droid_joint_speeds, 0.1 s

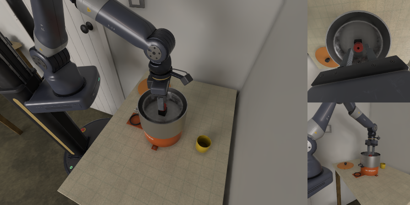R joints 25 40 77 0 62 168, 513 -213 194, 1 0 -100, -24 -97 0, 40. Torso joints 524. Camera 493 -596 621, -2 67 -74, 100 -4 -6

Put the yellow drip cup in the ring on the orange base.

[0.25, -0.01, -0.20, 0.28, -0.14, -0.61, 0.64, 0.000]
